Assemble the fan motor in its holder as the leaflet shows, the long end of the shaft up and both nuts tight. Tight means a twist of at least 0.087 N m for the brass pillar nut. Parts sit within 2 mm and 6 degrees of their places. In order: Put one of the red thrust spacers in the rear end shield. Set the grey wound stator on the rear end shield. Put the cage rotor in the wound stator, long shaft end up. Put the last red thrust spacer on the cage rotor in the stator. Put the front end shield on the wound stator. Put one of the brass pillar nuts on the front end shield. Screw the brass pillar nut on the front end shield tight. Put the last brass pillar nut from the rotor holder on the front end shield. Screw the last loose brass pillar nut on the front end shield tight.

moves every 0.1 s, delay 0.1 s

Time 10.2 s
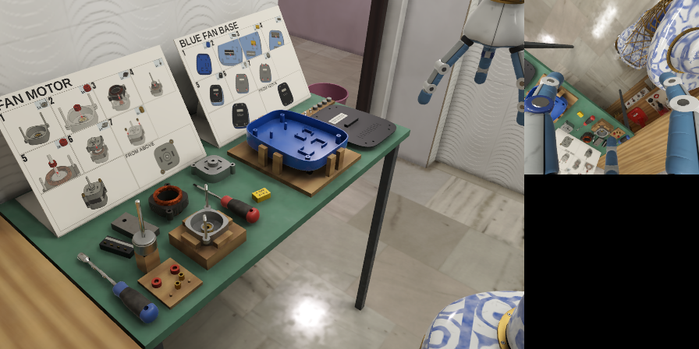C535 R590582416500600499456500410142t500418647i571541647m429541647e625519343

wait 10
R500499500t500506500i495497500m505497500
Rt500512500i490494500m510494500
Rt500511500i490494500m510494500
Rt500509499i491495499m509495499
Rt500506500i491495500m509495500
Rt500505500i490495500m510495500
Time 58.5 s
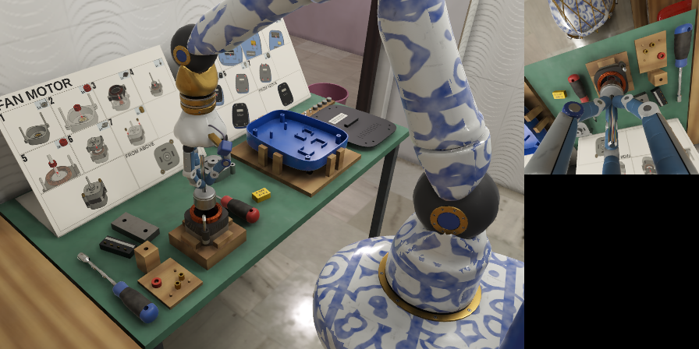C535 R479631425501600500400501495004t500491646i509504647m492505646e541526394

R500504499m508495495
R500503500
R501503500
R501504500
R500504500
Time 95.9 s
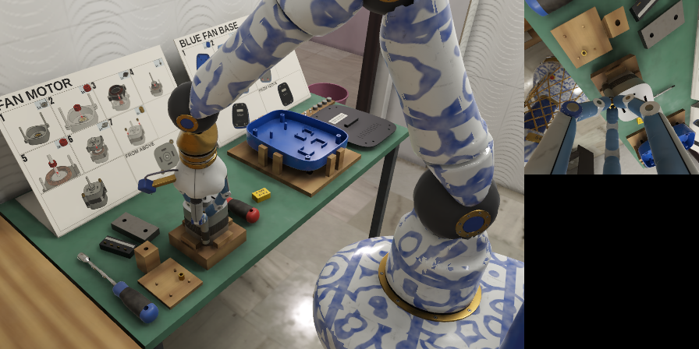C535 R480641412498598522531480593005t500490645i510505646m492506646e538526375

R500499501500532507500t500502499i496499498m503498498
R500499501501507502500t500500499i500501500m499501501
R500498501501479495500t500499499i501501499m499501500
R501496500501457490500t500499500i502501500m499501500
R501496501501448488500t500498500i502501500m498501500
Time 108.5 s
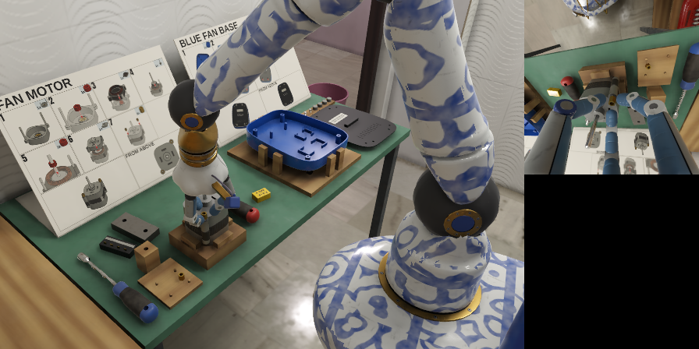C535 R480640413498597523407507463020t500482647i515508647m485509647e541525384

R500500500501444487500
R500500500501445487500
R500499500501445487500
R500500500502444487500
R500501500502445487500
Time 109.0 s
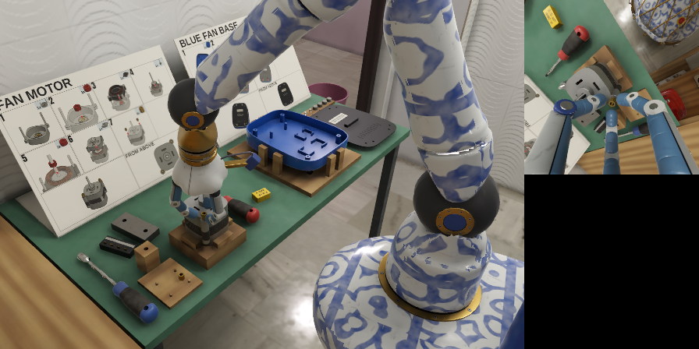C535 R480639413498598522491522403020t500482647i515508647m485509647e541525388

R500502499501445487500e500501504
R500502500501444487500
R500503500501449488500t500503500i497498500m502498500
R500503500500469493500t500505500i495497500m504497500
R500502500500489498500t500505500i495497500m504497500
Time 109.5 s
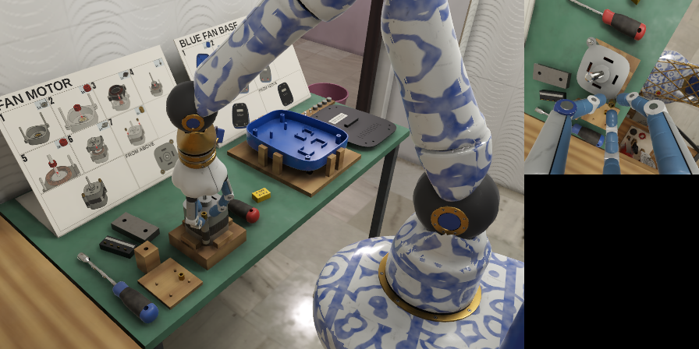C535 R480641413499597522580514441017t500484647i514508647m485508647e541526391

Rt500505500i494497499m505498500
Rt500505500i494497499m505498500
Rt500503500i499500499m505498500
Ri497499498m502499499
R500500500500504501500t500505497i492495495m507496496
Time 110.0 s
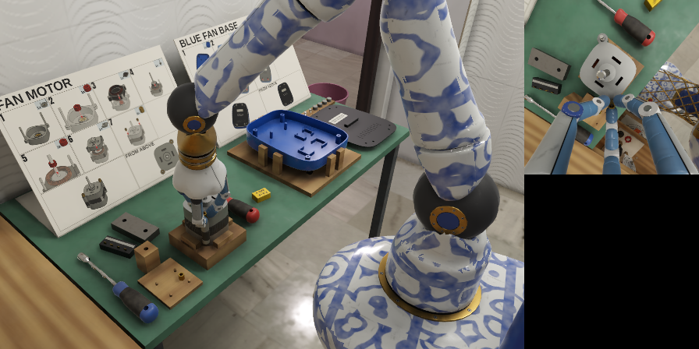C535 R480641412499597522582514445008t500488647i511506648m490506648e541526391

R501500500500523505500t500508495i487493493m510494493
R501499500499545510500
R500499500499554513500t500509496
R500499500499555513500t500510495i487494493m511494493
R500499500499555513500t500511494i486493492m512493492
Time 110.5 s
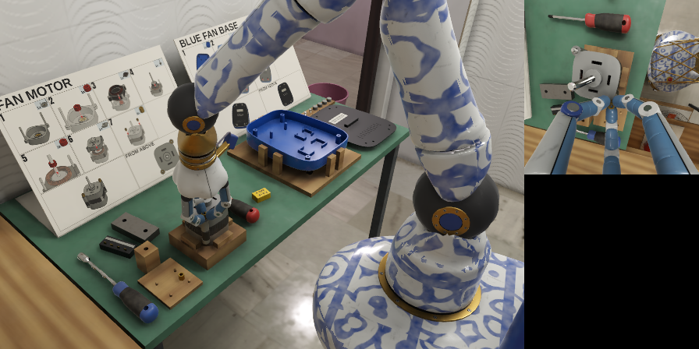C535 R480641412499597522527522406006t500489647i509505647m491505646e541526388

R500499500499556513500m513492492
R500499500499556513500i486492492
R500499500499556513500t500511494
R500499500499555513500
R500499500499555513500
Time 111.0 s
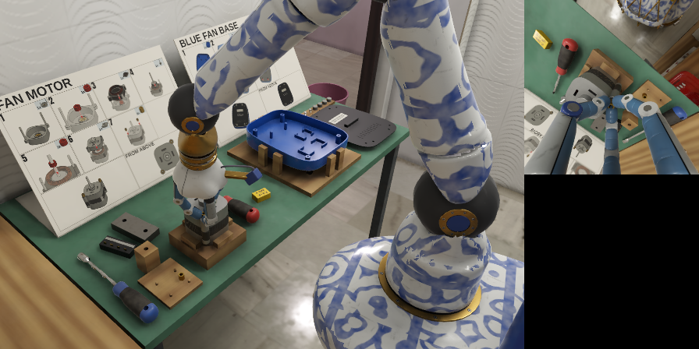C535 R480641412498597523427514433005t500489646i509504646m491505646e540526384

R500499500499555513500
R500500500499555513500
R501500500499555513500
R501499501499556513500
R500500500499555513500
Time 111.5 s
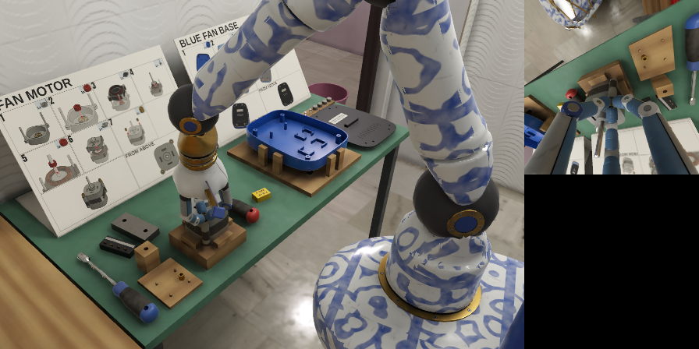C535 R480641412498597523406491531005t500490646i509505647m491506647e539526380

R500500500499555513500
R501500500499556513500t500510495i486493492m513490491
R500500500499556513500
R500500500499555513500e496502485
R500500500500555513500
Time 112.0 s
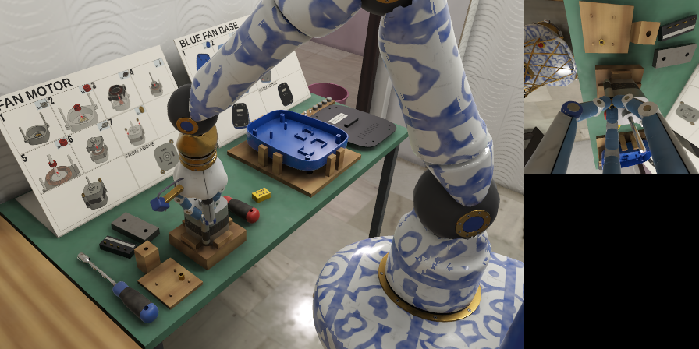C535 R480641412499597523485477596005t500490646i510505647m491506647e537527374

R501500500500556513500
R501500500499556513500i484493490
R500500500499555513500
R500499500500551512500t500507497i488494493m509492494
R500499500500532508500t500502499i496498498m503497498
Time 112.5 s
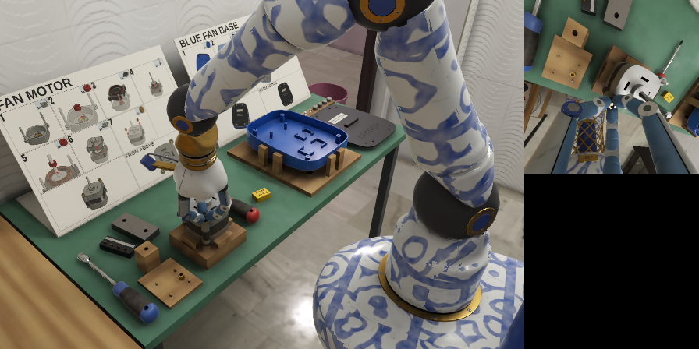C535 R480641412499597523581487558005t500490646i510505647m492506646e534529366

R500498500500507502500t500500499i501500500m499500500
R500497500501478495500t500499500i501501500m499501500
R500496500501455489500t500499500i501501500m498501500
R501496501501446487500t500498500i502501500m498501500
R500497501501444487500t500495500i505503499m496503500
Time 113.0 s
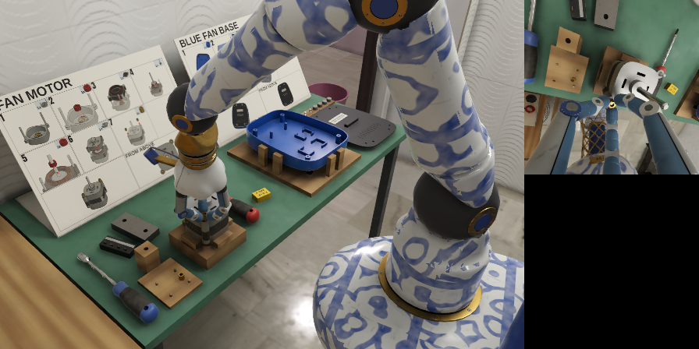C535 R480640412499597523562482577010t500487646i512506648m489507646e536527370

R500499500501444487500t500494499i504503499m496502500
R500500500501444487500t500496500
R500499500501445487500t500499500
R500499500501445487500m499500500
R500500500501445487500
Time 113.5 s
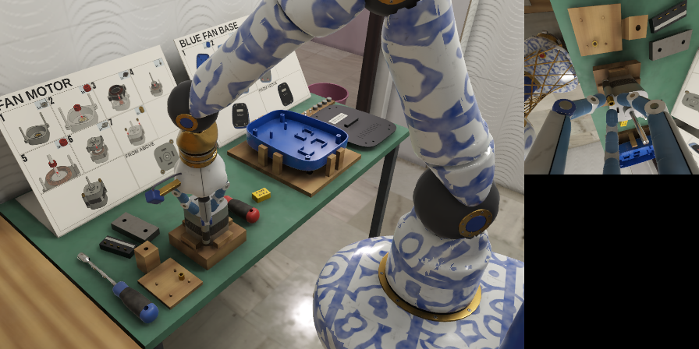C535 R480639412499597524458478588020t500482646i516509647m485509646e539526376

R500500500501445487500i499500500
R500500500501445487500
R500500500501445487500
R500500500501445487500
R500500500501445487500
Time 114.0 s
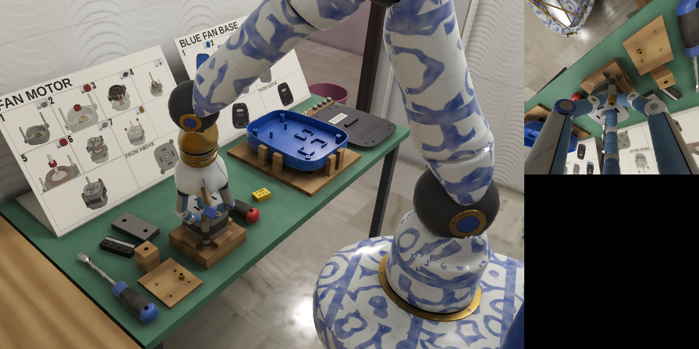C535 R480640412498597523400497504019t500482646i515509647m485509646e540525381

R500500500501445487500
R500500500501444487500
R500499500501445487500
R500499500501445487500
R500500500501444487500
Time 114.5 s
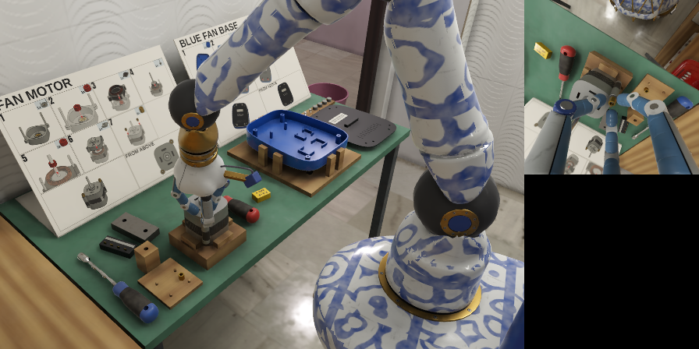C535 R480639412498597522449518416019t500482646i515509647m485509646e541525386

R500501500501444487500
R500501500501445487500
R500501500502445487500
R500502500501445488500
R500503499501448488500t500502500i497498500m502499500
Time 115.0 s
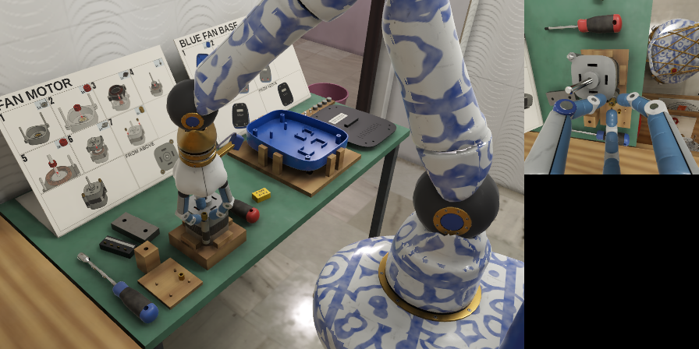C535 R480640412499597523553520418019t500482646i515509647m485509646e541526390

R500503500501468493500t500504500i496497500m504498500
R500502500500489498500i495497500
Rt500504501i495497500m504497500
Rt500504501i495497500m504497500
Rt500505500i499500499m504497500
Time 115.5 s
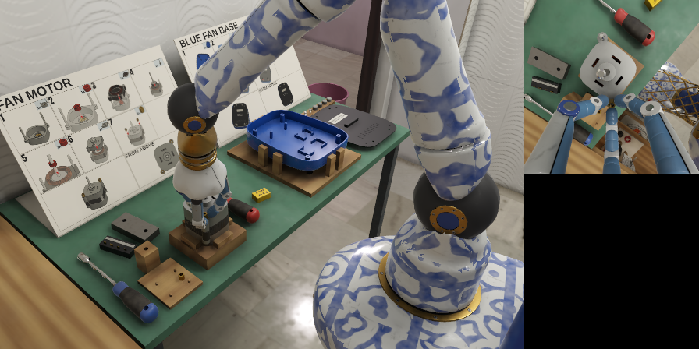C535 R480641412499597522583514445010t500487647i511506647m489506647e541526392

Rt500501500m505498500
R500500500500504501500t500504498i494496497m504498498
R500500500500524505500t500507496i488493494m507496495
R500500501499545510500t500509495i486492493m509494493
R500500501499554513500t500509495m510494493
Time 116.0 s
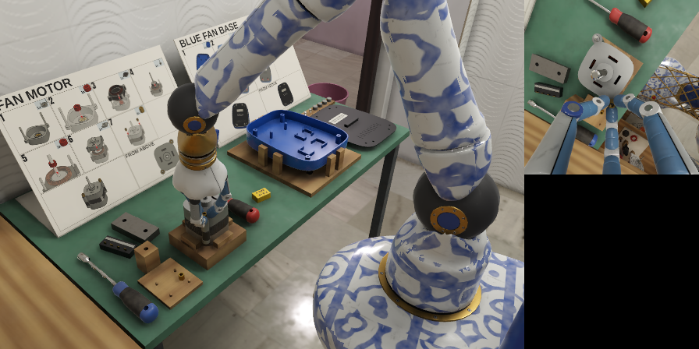C535 R480641412499597522565518426006t500489647i510505647m491505647e541526390

R500500501499555513500t500510495i486492492m511493493
R500500500499555513500t500511494i486492491m513493492e498499489
R500499500499556513500t500512494i485491491m513492492
R500499500499556513500
R500500501499555513500i486492492
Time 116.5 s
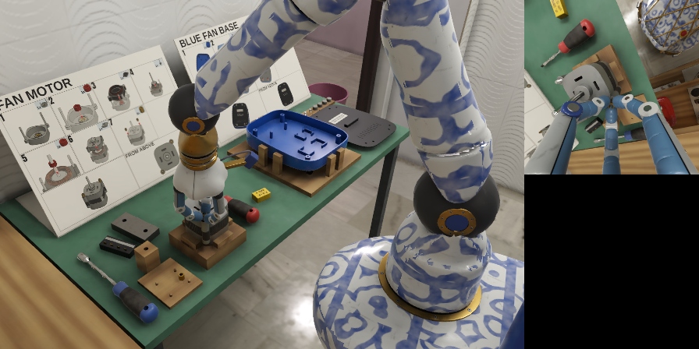C535 R480641412498597522463520409005t500489647i509505646m491505646e540526385

R500500500499555513500
R500500501499556513500
R500500501499555513500
R500500500499555513500
R500500500499556513500m514491490
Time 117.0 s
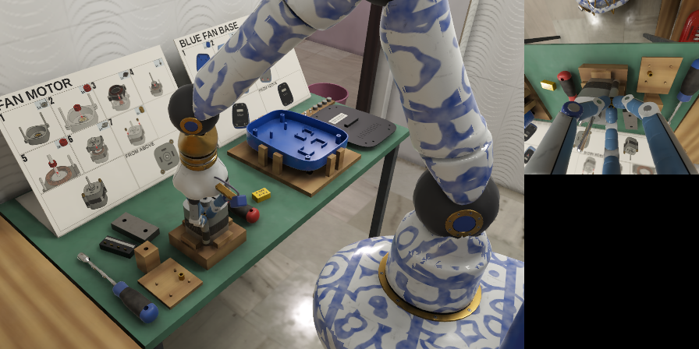C535 R480641413498597523401501489005t500489647i509505646m491505647e539526381

R500500501499555513500
R500500500499555513500
R501500500499556513500
R500500500499556513500
R500500500499555513500
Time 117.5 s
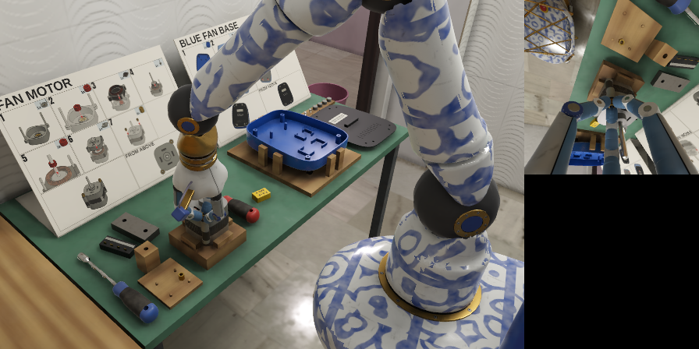C535 R480641412499597523445480581005t500490646i509505647m491506646e537526376

R500500500500555513500e497503484
R500500500500555513500
R500500500499555513500
R500500501499556513500
R500500501500556513500
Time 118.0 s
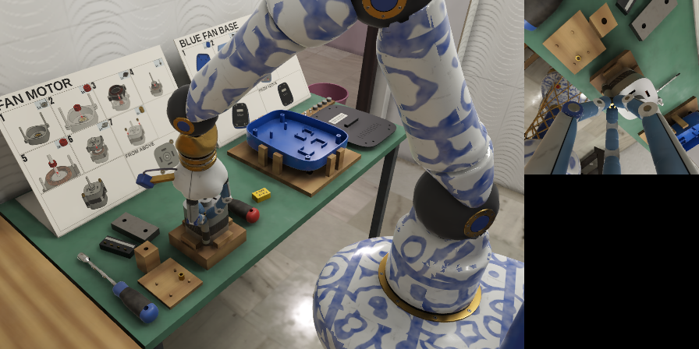C535 R480641412499597522549481585005t500490646i510505647m492506646e535528368

R500500500500551512500t500507496i488494493m510493494
R500499500500531508500t500503499i496498498m503498498
R500498501500507502500t500499500i500501500m499500500
R500497501501478495500t500499500i501501500m499501500
R500496500501455489500t500499500i502501500m499501500
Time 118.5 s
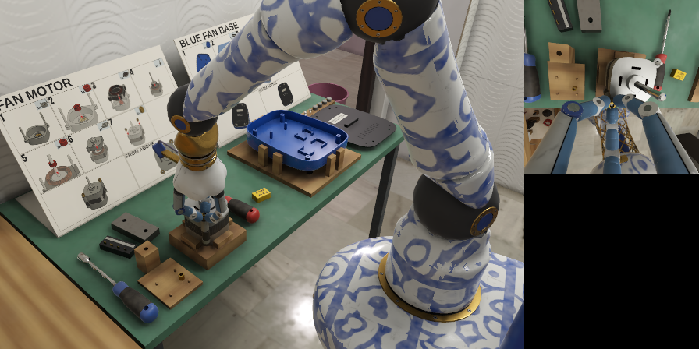C535 R480641412499597523587490548008t500488647i511506648m490506646e535529365

R501497500501446487500t500498499i502501499m499501499
R500497500501444487500t500495499i506503499m496502499
R500498500501444487500t500494499i504503499m495502500
R500499500501445487500t500496500i503502500
R500500501501445487500t500499501m498501501
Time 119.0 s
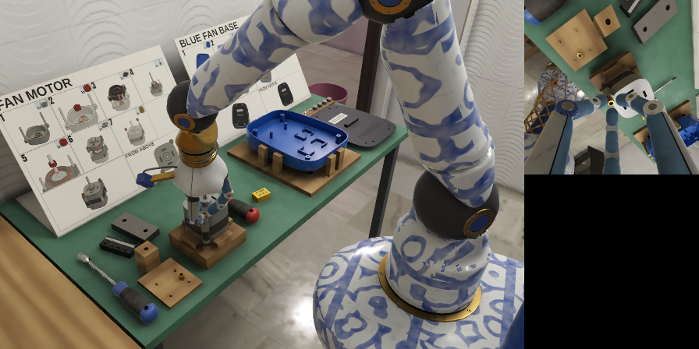C535 R480640412499597523500477597019t500482646i515509647m486509646e538526373

R500500500501445487500m499500501
R500500500501445487500
R500500500501445487500
R500500500501445487500
R500499500501444487500
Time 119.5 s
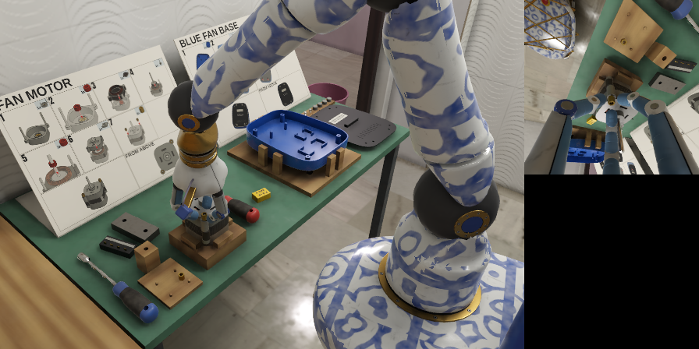C535 R480640413498597523412487545020t500482647i516509647m485509647e539526378

R500499500501444487500
R500500500501445487500
R500500500501445487500
R500500500501445487500
R500500500501445487500
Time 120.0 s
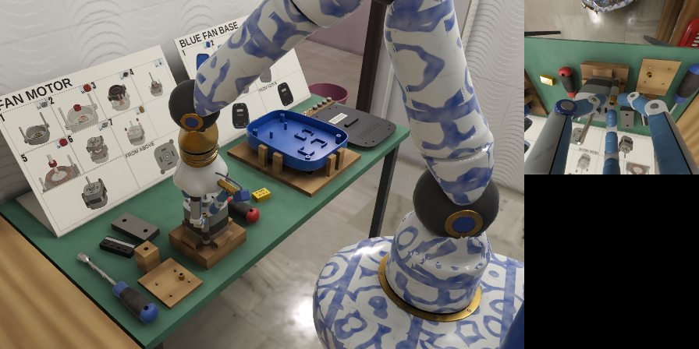C535 R480640413498597523418511444020t500482647i516509647m485509647e541525383

R500500500501445487500
R500500500501444487500
R500500500502444487500
R500501500502445487500
R500502500501445487500
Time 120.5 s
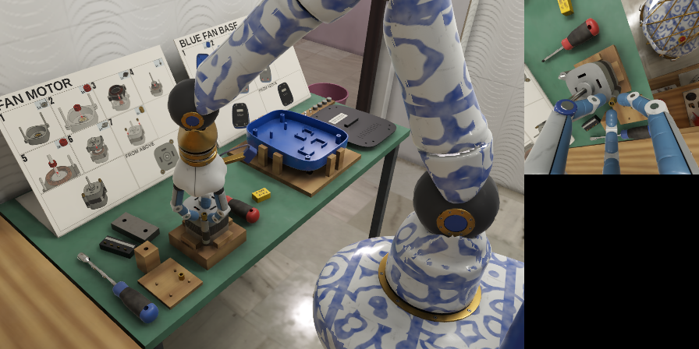C535 R480640413499597523513523403020t500482647i516509647m485509647e541526388

R500502500501444487500e499500505
R501503500501448488500t500503500i497498500m503499500
R500503499501468493500t500506500i495497500m505497500
R500501500500490498500
R500500500t500506500i495497500m505497500
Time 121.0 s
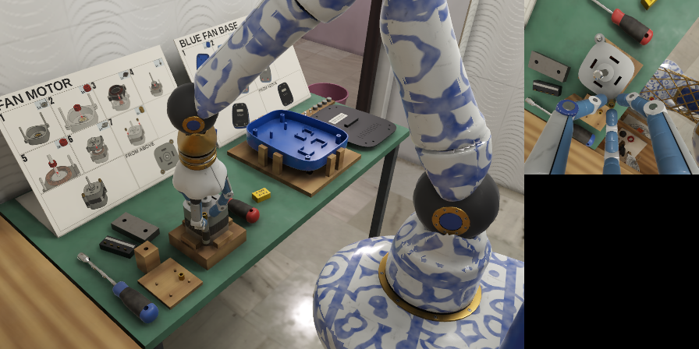C535 R480641412499597523582514445013t500486647i513507647m487507647e541526390

Rt500506500i495497500m505497500
Rt500501500i499499500m505497500
Rt500504498i495497497m504498498
R501500500500504501500t500508495i490494494m509495494
R501500500499523505500t500512493i486492491m512493491
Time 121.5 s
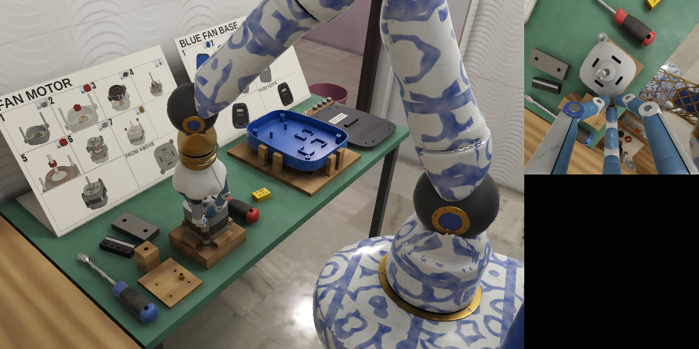C535 R480641412499597522582514444007t500489648i511506647m491505648e541526390

R500500500499544510500t500509495i489494494m510494494
R500500500499554513500t500509495i489494493
R500499500499556513500t500510495i488494493m511493493
R500499500499556513500t500512494i486493492m512492492
R500500500499556513500m513492492
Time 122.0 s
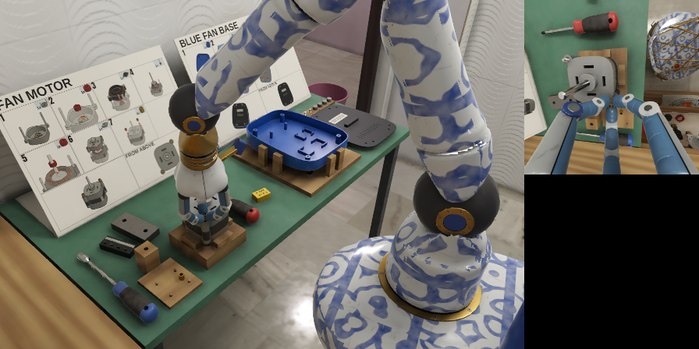C535 R480641413498597522506522403006t500489647i509505646m491505647e540526386

R500499500499556513500
R500499500499555513500
R500500500499555513500m513492491
R500500500499555513500
R500500500499555513500
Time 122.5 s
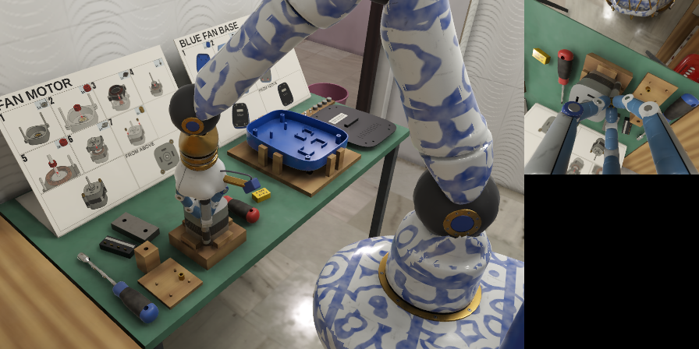C535 R480641413498597523414510450005t500489647i509505646m491505647e539526382

R500500500499556513500
R500500500499555513500
R500500500499556513500
R500500500499555513500e497502487
R500500500499555513500m514490490
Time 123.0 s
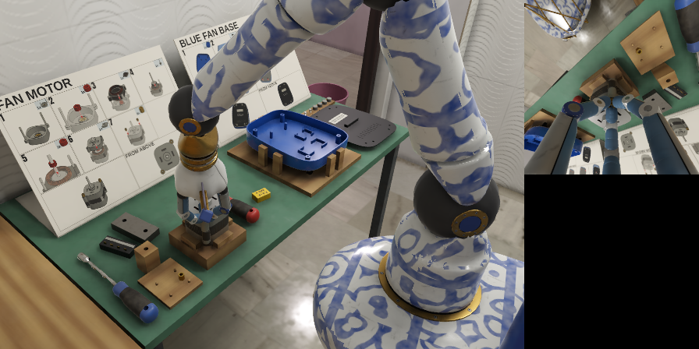C535 R480641413499597523415487551005t500490646i509505646m491506647e537526376

R500499500499555514500
R500499501499556514500
R500500500499556513500
R500500500499555513500
R500500500499555513500
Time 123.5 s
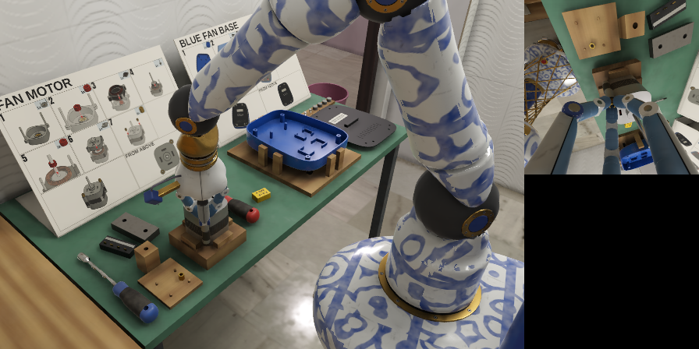C535 R480641412499597523508477597005t500490646i510506647m491505646e536527370

R500500501499555513500
R500500501500555513500
R500500500500551512500t500508496i489494494m510493494
R501499500500532507500t500503499i496498498m503498498
R501498501500507501500t500499500i500501500m499500500
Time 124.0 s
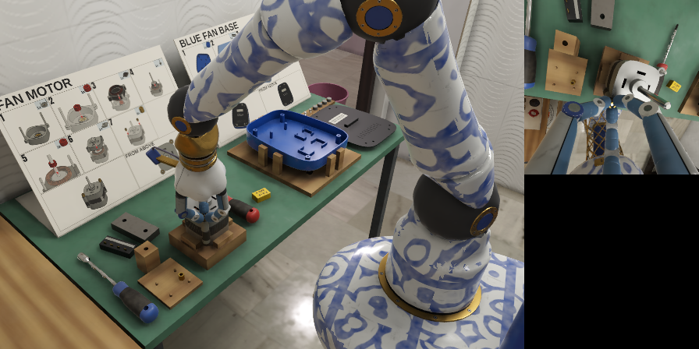C535 R480641412499597523589490545005t500490646i511505647m492506646e534530363

R500497501501478495500i501501499m498501500
R500496500501455490500t500499499i501501499m498501500
R500496500501446487500t500498499i502501500m498501500
R500498500501444487500t500495499i505503500m496503500
R500499500501444487500t500495500m496502500
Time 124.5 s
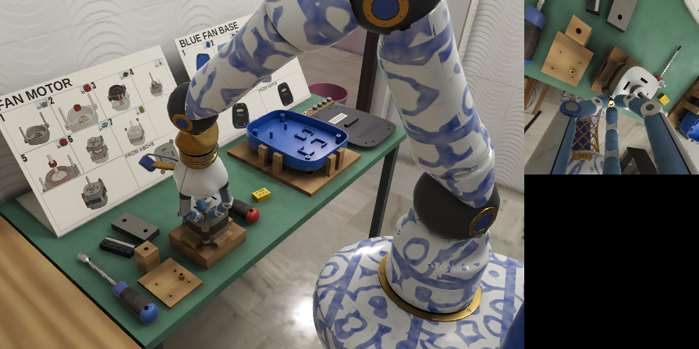C535 R480640412499597523543479588011t500486646i512507647m489507646e536527369

R501499501501445487500i503502500
R500499500501445487500
R500499500501445487500
R500500500501445487500
R500500500501445487500
